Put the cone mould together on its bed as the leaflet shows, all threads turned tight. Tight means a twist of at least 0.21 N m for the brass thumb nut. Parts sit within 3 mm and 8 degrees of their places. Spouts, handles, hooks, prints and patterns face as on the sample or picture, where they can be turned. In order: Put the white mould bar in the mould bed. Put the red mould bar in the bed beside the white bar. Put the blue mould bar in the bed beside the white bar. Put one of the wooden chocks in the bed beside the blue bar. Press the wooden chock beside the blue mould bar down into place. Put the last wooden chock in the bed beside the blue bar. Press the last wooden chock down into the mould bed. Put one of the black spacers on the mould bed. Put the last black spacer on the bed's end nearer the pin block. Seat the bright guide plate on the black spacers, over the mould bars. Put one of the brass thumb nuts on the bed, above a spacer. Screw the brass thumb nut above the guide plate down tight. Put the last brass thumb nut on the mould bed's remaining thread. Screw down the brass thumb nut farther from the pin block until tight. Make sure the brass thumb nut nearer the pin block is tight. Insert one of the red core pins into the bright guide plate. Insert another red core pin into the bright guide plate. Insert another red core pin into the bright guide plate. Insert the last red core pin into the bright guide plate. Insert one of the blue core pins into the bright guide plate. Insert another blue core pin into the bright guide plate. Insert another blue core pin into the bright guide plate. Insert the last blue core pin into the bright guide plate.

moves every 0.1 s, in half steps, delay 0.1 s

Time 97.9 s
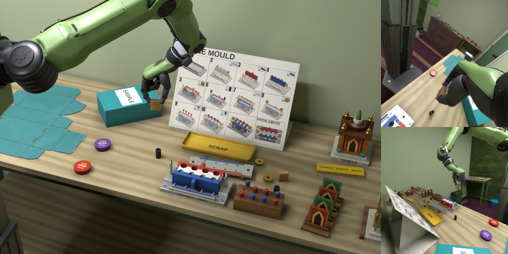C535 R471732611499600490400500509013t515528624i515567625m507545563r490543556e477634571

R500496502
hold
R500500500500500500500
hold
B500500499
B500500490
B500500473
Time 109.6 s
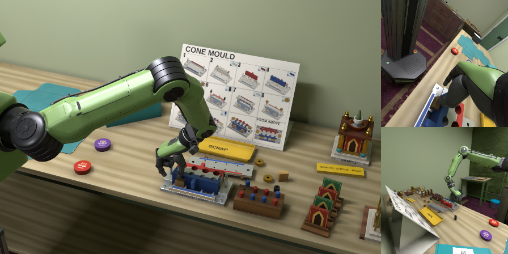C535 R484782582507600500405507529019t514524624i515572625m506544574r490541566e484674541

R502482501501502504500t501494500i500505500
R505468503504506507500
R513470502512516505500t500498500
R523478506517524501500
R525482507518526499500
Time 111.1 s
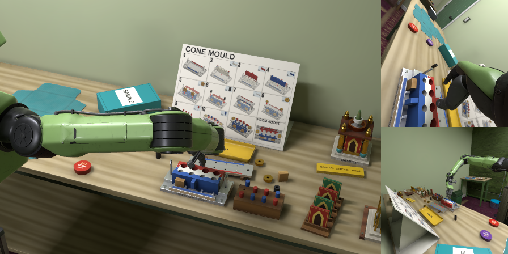C535 R503770589519591536440482578028t515517624i515576625m506544574r490541566e487686503

R531496508518530499500
R531496508520530496500
R533494507520530496500
R533494505518530499500
R533494505518530499500
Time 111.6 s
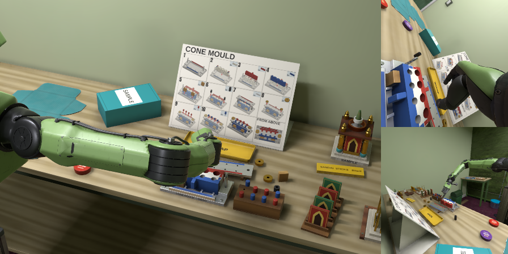C535 R513769591532584544463468588028t515517624i515576625m506544574r490541566e486698491

R533494505518532497500
R533494505518532497500
R532494503516530499500
R532494503516530499500
R535492505516532499500
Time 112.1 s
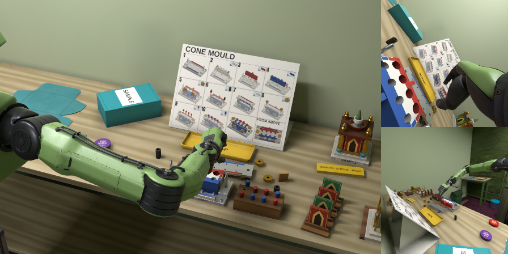C535 R523767592546576545489454588028t515517624i515576625m506544574r490541566e482714485

R532494503515530500500
R520496503508518500500
R505498503504506499500
hold
R500500500
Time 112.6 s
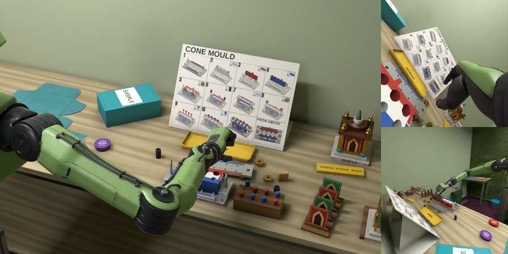C535 R528766593554572543504447584028t515517624i515576625m506544574r490541566e479727484

R502500499500502500500
R515496502506514500500
R530494502511526503500
R534494503512532505500
R535494505512534505500
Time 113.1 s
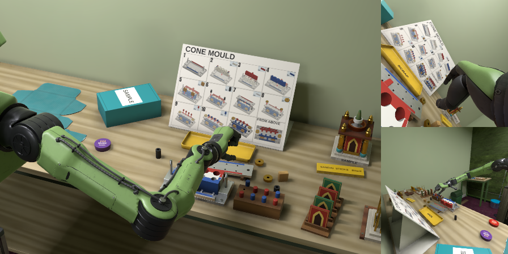C535 R533765593558571540516442580028t515517624i515576625m506544574r490541566e477732485

R538492508512534505500
R541492507510534505500
R542492509509534508500
R542490509507534510500
R543488511505532511500
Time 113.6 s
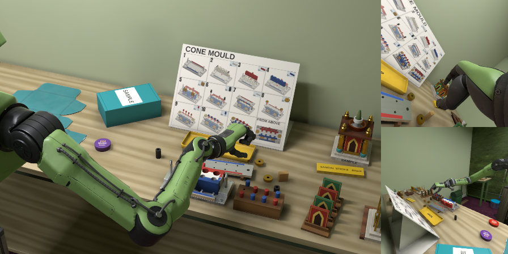C535 R543763594564572526543438565028t515517624i515576625m506544574r490541566e473749495

R543488513504530513500
R545486512502530516500
R548484509501530518500
R550482507500530521500
R547480505500528523500
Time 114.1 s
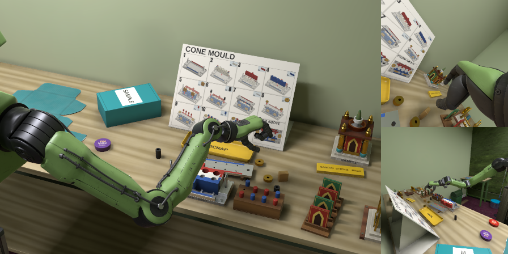C535 R555761596557581511569445547028t515517624i515576625m506544574r490541566e473756516

R543480506499524525500
R541480505499522525500
R538478502499520527500
R537478498500520529500
R536476496503518530500
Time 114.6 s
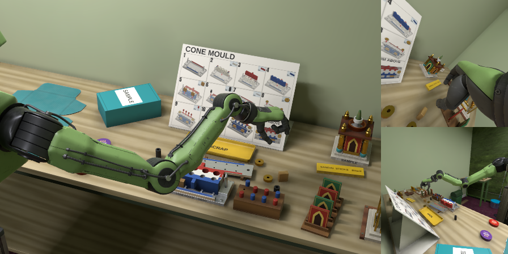C535 R566756597536593500589466530028t515517624i515576625m506544574r490541566e478747539

R531474493504516528500
R526474490504514528500
R519476488505510526500
R512480490506508521500
R506484492505506517500
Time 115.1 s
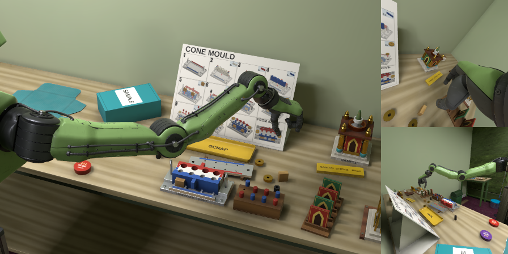C535 R572750595510599501598490517028t515517624i515576625m506544574r490541566e483726552

R503488495503504512500
R501492496502502508500
hold
hold
hold
